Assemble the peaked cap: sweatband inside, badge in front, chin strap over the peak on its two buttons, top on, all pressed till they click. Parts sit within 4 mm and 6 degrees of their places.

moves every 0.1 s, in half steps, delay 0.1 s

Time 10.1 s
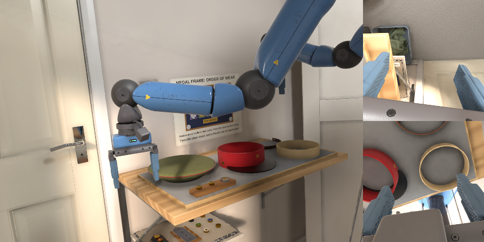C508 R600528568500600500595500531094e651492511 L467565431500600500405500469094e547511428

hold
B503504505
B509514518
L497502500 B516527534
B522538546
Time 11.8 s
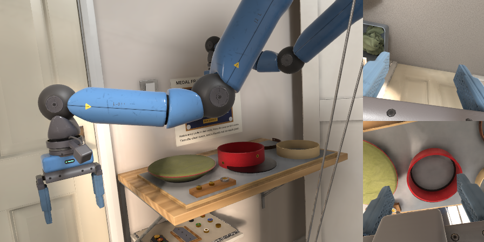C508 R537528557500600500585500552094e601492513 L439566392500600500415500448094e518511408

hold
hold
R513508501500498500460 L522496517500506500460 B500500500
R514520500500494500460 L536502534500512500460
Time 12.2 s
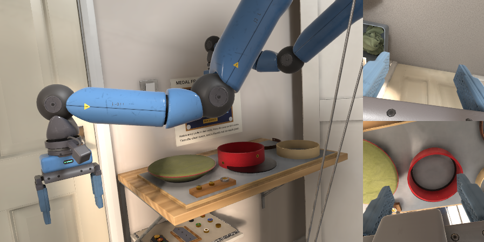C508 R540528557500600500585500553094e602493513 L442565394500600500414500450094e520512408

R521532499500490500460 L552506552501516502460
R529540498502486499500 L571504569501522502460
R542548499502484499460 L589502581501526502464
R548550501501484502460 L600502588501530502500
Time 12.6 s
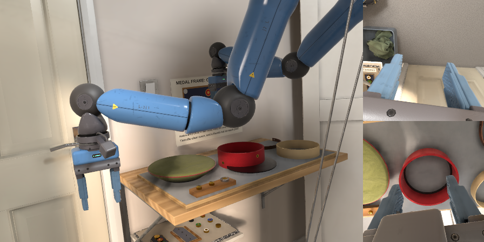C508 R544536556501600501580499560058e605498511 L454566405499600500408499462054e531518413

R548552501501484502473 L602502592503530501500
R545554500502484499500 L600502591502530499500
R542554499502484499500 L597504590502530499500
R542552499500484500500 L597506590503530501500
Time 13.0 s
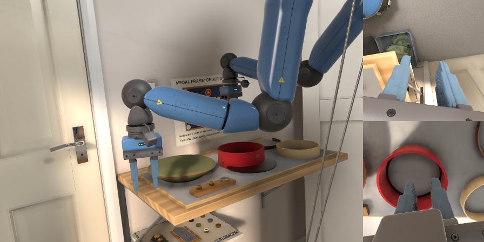C508 R555548556500600502572499569024e614506507 L477566425498600501401498484038e553524418

R544552498500482500500 L598506592503530501500
R548548498503480501500 L601504593503532501500
R557542500503480501500 L601504593503532501500
R559536501502478499500 L600504591503530501500
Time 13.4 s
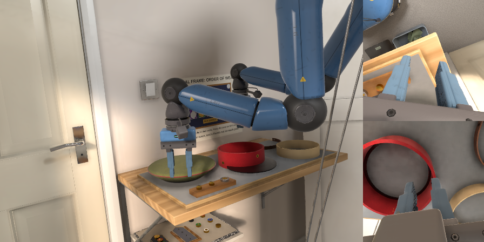C508 R566560556499600503560498580024e626514502 L502567448497600503401497511038e574524413

R561532499502476499500 L598504592503530501500
R563526498503476501500 L596504593502530499500
R566516499503476501500 L596506593502530499500
R566510499502474499500 L599504594503530501500
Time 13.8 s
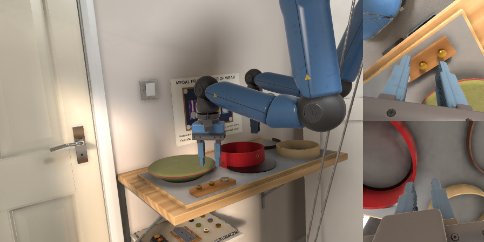C508 R579566556499600504546497589024e633518498 L521568465497600503405496531038e577523406

R568508500502474499500 L600504595503530501500
R568508500502474499500 L600504595503530501500
R568506500502472499500 L600504595502530499500
R569506501502472499500 L600504595502530499500
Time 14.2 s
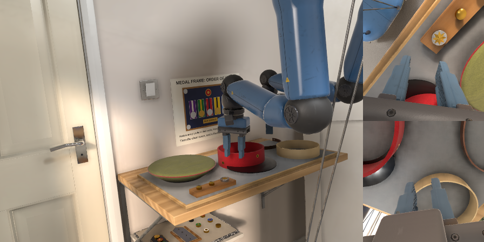C508 R596567555498600505524495597024e645522490 L546569488497600505416494554038e568524409

R568508500502474499500 L600506595503530501500
R568510500502474499500 L600506595504532500500
R568510500503474501500 L600508595503532498500
R567512498503474501500 L602512594502530499500
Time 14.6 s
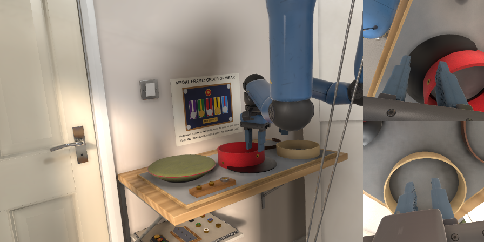C508 R611569555497600506503494600024e652524483 L569570508498600507432493573038e566524425

R567516498502474499500 L603514596500530500500
R567518501502474499500 L601514597503530501500
R565520502502474499500 L600516595503530501500
R563520498502476499500 L598516592502530499500
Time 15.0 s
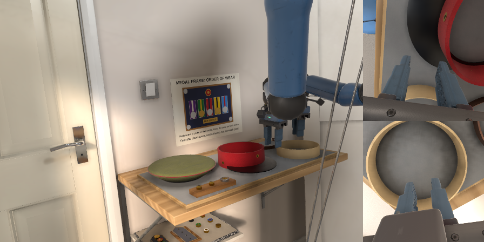C508 R626573555495600506483493598024e657525477 L591574528498600508450492586038e573520446

R556518498502480499500 L586512581502526499500
R547516499502482499500 L571510569503520501500
R535510499502486499500 L554508551503516501500
R522506498502490499500 L537504536502512499500
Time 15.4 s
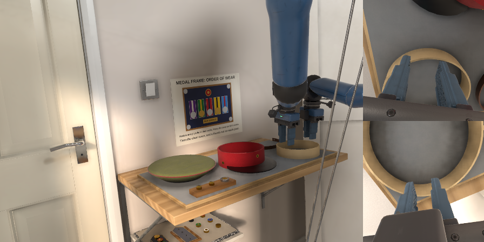C508 R637577555495600507470492595024e658525473 L607577542499600509465491593038e582511462

R511504498 L517500520
L504498507
hold
hold
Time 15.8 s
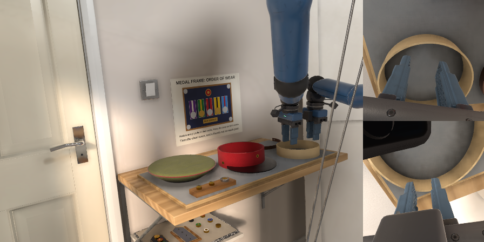C508 R638578555495600507468492594024e658525472 L610577545500600509467491594038e583509464

hold
R491498515500488500500 L498502504500488500500
R483498529500476500500 L495502508500476500500
R481500533500472500500 L494502509500474500500
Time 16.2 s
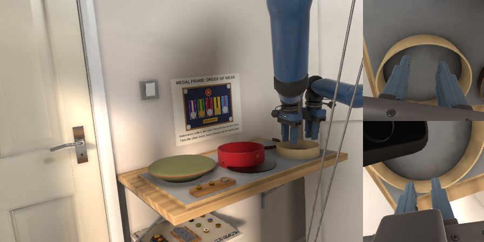C508 R637577557494600507462491592024e658525474 L609577545499600509461491592038e583509465

R482500528500476500500 L493502507500476500500
R489498516501486502500 L495502503500486500500
L500500500500496500500
R501498497500500500500 L501498497
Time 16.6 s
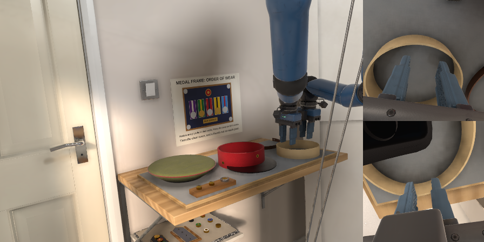C508 R634577562493600506449491585024e656524480 L608578547498600509449491586038e583508466

hold
R500502500 L499502498
R500516500 L500514500
R500530500 L499528498
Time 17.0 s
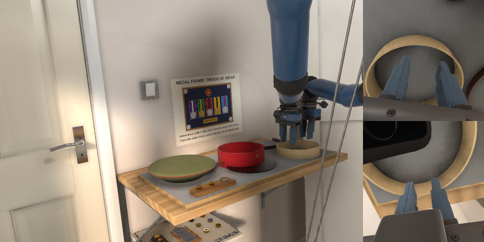C508 R634579562493600506449491586024e656524480 L608579546498600509449491586038e583508466

R502534499 L501532497
R502530499 L499530498
R504520500 L496520498
R507510503 L495510496
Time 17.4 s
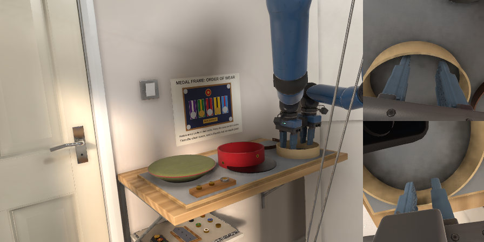C508 R635585562493600506449491586024e656524480 L608585546498600509449491586038e583507467

R506504506 L494504494
R505498504 L493498497
R504480502 L495480496
R498458501 L492462495498500501500
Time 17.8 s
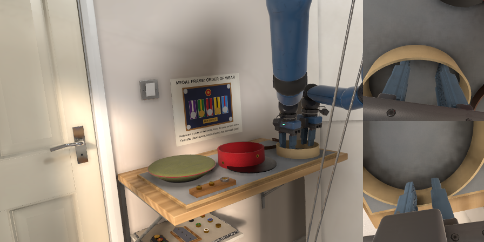C508 R635584562493600506449491586024e656524481 L607584545498600509449491585038e583509466

R482438497 L478444491
R463428490 L457430487
R438428484 L433430480
R417436481 L411438475
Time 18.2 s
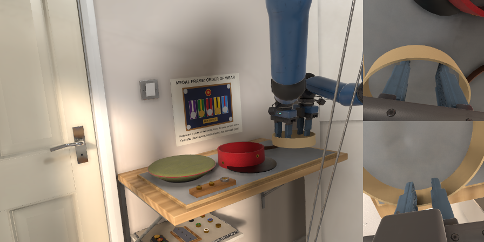C508 R627570560493600506449491586024e655524481 L599570543498600509449491585038e578512461

R401460477 L396464473498500501500
R392486475 L388490471
R391502474 L387504470
R391506474 L385508468
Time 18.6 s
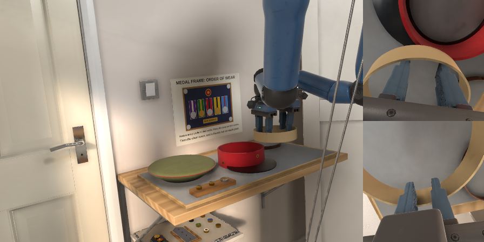C508 R604566555493600506449491586024e650523485 L576565538498600509448491585038e569517454

R391506474 L385508468
R394506474 L387508470
R407506476 L400508473
R422506481 L417506477
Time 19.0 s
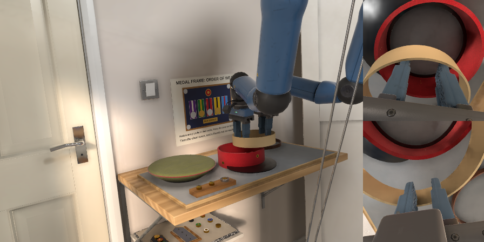C508 R581567550493600506449491586024e641521490 L553567533499600509448491585038e562519449

R444504486 L437506483
R463502490 L457504487
R482500497 L476502492
hold
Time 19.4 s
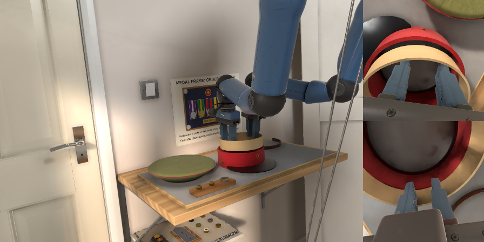C508 R571568548493600506449491586024e635520492 L543568531498600509449491585038e560519447

hold
hold
R503502498503498501500 L497502495501500502500
R503504498 L497504495502500503500
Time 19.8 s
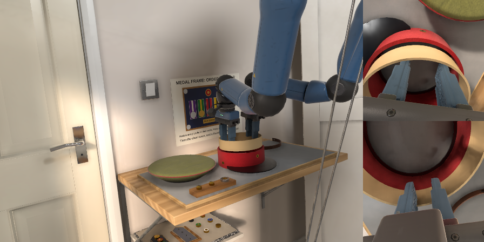C508 R571568547492599507449490585024e636520492 L543568530498600510448491585038e560519447

R503508498503500501500 L497508495
R503514501 L498514497
R504528502 L498526497
R504540502 L498540497
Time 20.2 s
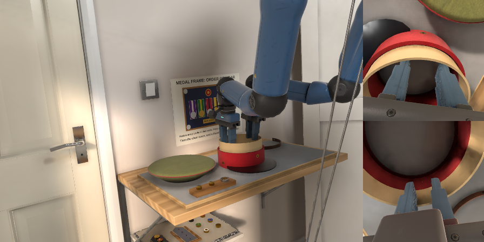C508 R571572547491599508449489585024e637520491 L543572530497599510448490585038e560520446

R503550501 L496552498
R503556501 L496556498
R504546500 L498546497501502502500
R504532500 L499532498
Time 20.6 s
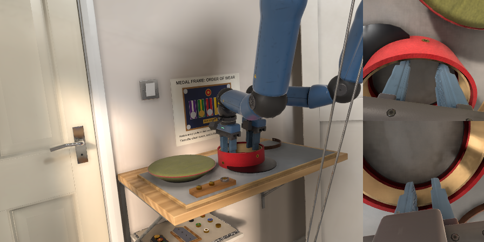C508 R571583547492599508449489585024e637520491 L543583530497599511448489585038e560520446

R498516497 L503516501
R494504494 L508500502
R495484496 L507472503
R499466498 L503442501
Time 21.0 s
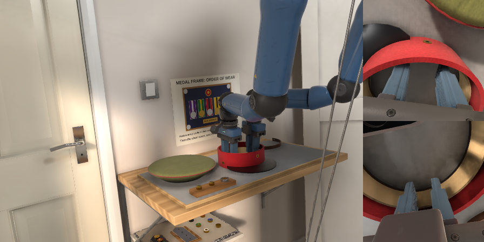C508 R570583546492599508449489585024e636520491 L544582531496599511449489585038e560520446

R499448498 L498414489498510501500
R499434498 L495408473497522502500
R493430504498500501500 L488448444495544503500
R484438508497502502500 L483496416493568504500
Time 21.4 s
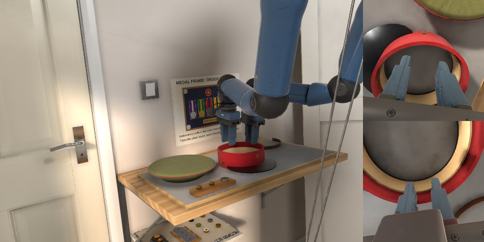C508 R569570547491599508449489585024e636520492 L542566524497599510466490593038e561521442

R464472518490506504500 L480520404490578504500
R445504530487508506500 L477526403490578504500
R438520537486510509500 L477532399491576496500
R440522536486510509500 L478538393486574490500
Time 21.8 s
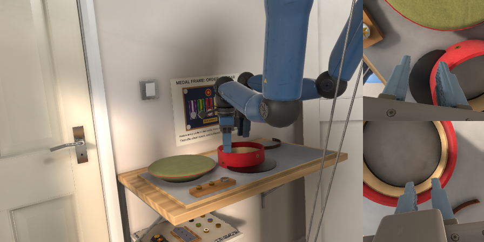C508 R559569553487599500455494589024e627515500 L537571502500600504524496597038e563524425

R448518530486508509500 L483538397486562485500
R457514525491508508500 L487536411487548482500
R467510519494506506500 L491528433489536486500
R477506512495502503500 L494520452491524489500
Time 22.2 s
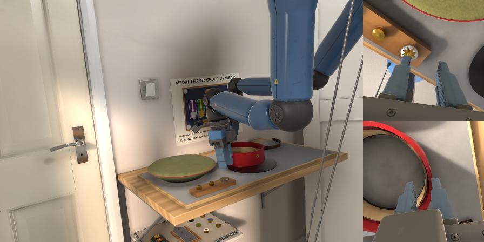C508 R549572558482598493460499592024e618507509 L534579483511599493559499581038e566525417

R490504506 L496510474494512494500
hold
hold
R500498500 L503500501
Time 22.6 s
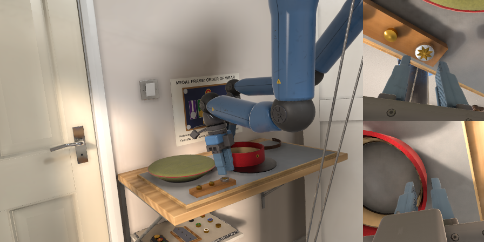C508 R548573559481598492460500592024e617506511 L533580480514599489563500577038e566525417

R500500500 L502502499
R500508500 L497512499
R499518498 L494522501
R497522499 L495524503
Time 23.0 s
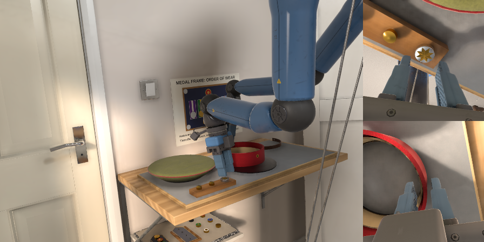C508 R547575559481598492460500592024e617506511 L533583480513599489563500577038e566525417

R500524500 L498522501
R500520500 L500516500
R502512499 L502510499
R502504499501500502500
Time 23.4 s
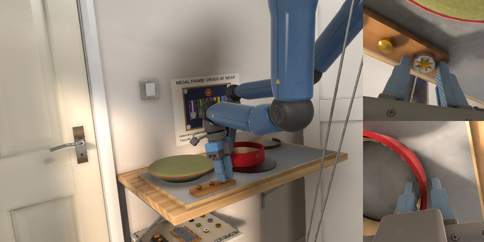C508 R547579559481598492460500592024e616505511 L532587480513599489563500577038e565525418

hold
R500500500 L500500500
hold
R500500500500500500476 L500500500500500500462
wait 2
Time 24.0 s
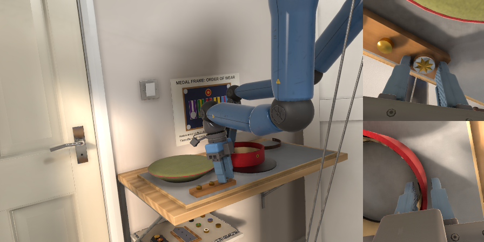C508 R547579559481598492460500592024e616505511 L532587480513599489563500577038e565525418

hold
hold
hold
L500498500
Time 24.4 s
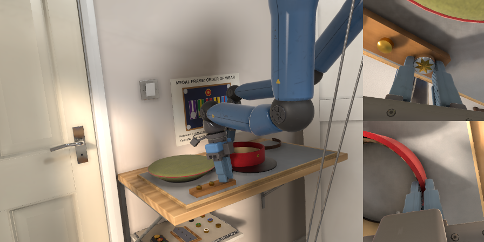C508 R547579559481598492460500592007e616505511 L532587480513599489563500577028e565525418

R505500504500502500500 L500490500
R511500507500506500500 L501480502
R520500509500512500500 L509464506507502503500
R527500514498516501500 L520452513514502508500
